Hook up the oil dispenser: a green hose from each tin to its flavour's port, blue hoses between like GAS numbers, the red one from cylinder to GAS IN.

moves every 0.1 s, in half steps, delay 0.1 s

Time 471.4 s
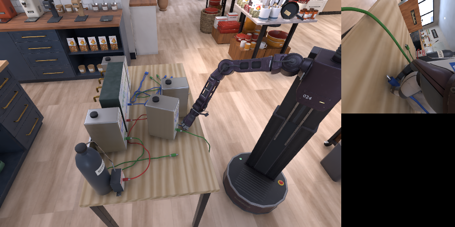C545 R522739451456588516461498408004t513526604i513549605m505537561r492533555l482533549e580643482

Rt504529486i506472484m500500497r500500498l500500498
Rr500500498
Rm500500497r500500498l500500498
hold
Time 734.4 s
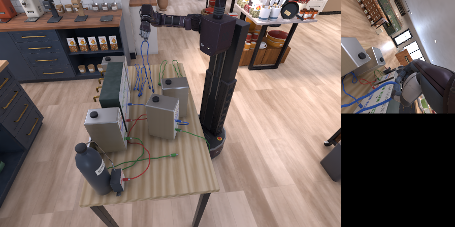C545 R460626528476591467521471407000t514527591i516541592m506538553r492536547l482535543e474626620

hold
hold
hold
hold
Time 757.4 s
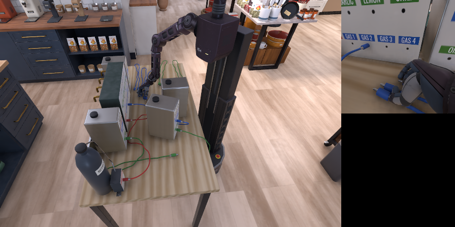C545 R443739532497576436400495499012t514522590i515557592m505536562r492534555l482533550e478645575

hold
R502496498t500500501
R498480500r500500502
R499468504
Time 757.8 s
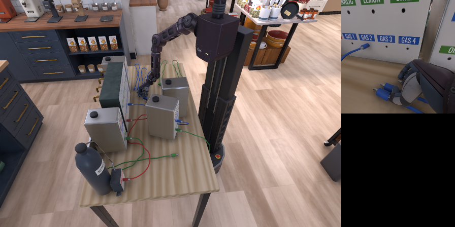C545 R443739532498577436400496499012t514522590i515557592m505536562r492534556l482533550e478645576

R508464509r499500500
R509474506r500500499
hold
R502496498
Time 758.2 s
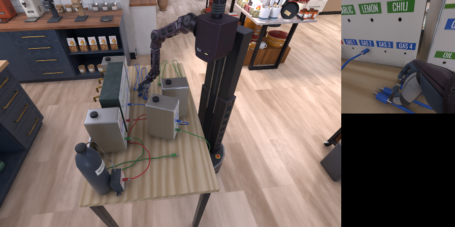C545 R444733534498576435400497499012t514522591i515557592m505536562r491534556l482533550e477639580

hold
hold
R513504493500504500500e497502493
R526508487500506500500
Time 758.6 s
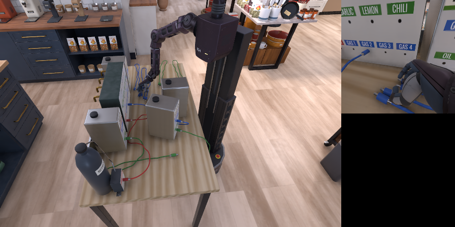C545 R444733533498576435400497499012t514522591i515557592m505536562r492534556l482533550e477639580

R539514480500508500500
R545520479500508500500
R537522481500506500500
R522520488500504500500
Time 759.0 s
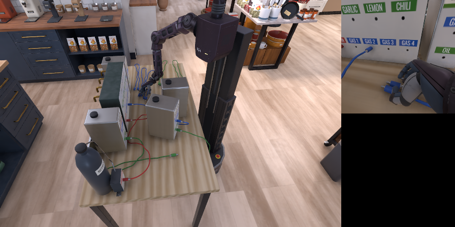C545 R450735530495575434400497504012t514522591i515557592m505536562r492534556l482533550e478642579

R507518495
R502518498
R502516498
R502510498
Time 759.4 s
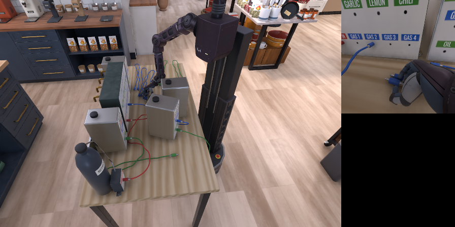C545 R453739529494575434400497506012t514522591i515557592m505536562r492534556l482533550e479646576

Rt500500499
hold
Ri499501501
hold
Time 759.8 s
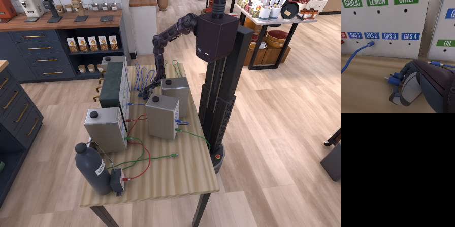C545 R453740529493575434400496506012t514522590i515556591m505536562r492534556l482533550e480647576

Ri498502501
hold
R504504499
R502506500i498502502
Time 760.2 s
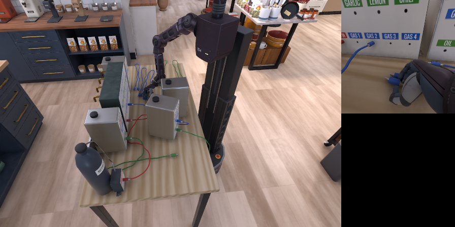C545 R453740529493575434400496506012t514522590i515556591m505536562r492534556l482533550e480647576

R494506499i498503502
hold
R500506500
R504506499i498503502
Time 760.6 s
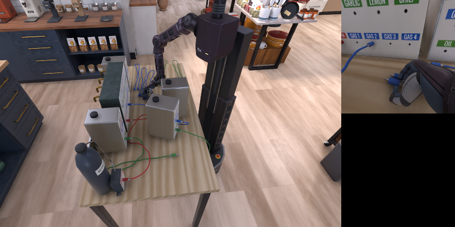C545 R452740529493575434400496506012t514522590i514556591m505536562r492534556l482533550e480647575

R504506499i498503502
hold
hold
hold
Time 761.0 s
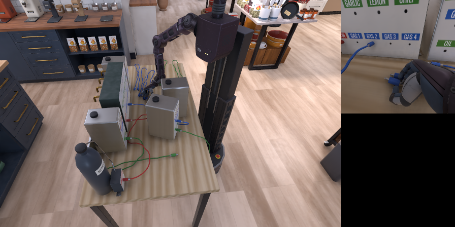C545 R452740529493575434400496506012t514522590i514557591m505536562r492534556l482533550e480647576

R500494498
R498480498
R498464502
R503458507i500499499
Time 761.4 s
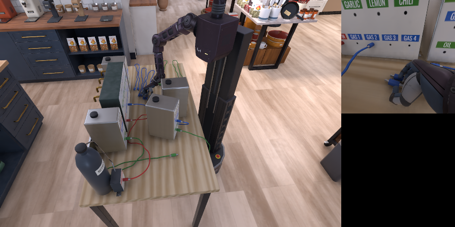C545 R452738529494575435400497506013t514522590i514559593m505536562r492534556l482533550e479645577

R506472509i500498498
R503488504
Ri500499499
hold
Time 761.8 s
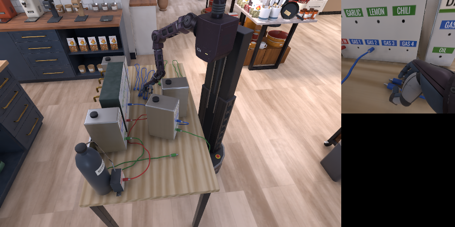C545 R453733531494575435400497506013t514522590i514557591m505536562r492534556l482533550e478640581

hold
hold
hold
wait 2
R501510496
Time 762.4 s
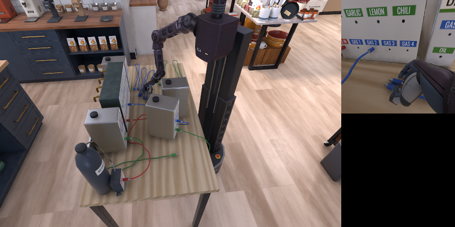C545 R453733531494575434400497506013t514522590i514557591m505536562r492534556l482533550e478640581

R502518491500498500500
R502524489500496500500
R502524491
R501524496
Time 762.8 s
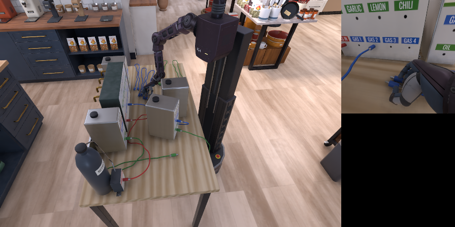C545 R453737529495575434400497504013t514522590i514557591m505536562r492534556l482533550e479643579

R502520498
R500514498
R502510498
Ri500500501
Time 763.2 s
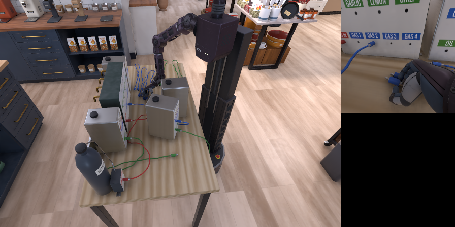C545 R453740529495575434400497504012t514522590i515556590m505536562r492534556l482533550e480646576

hold
hold
Ri499501502
Ri499502502
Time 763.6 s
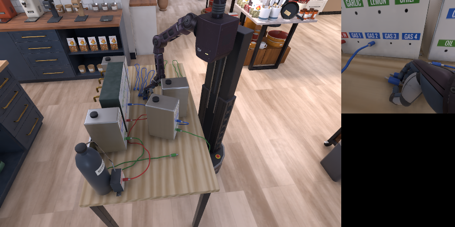C545 R453740529494575434400496504012t514522590i515555591m505536562r492534556l482533550e480647576

hold
R506506497i498503502
R504506497
R496506499
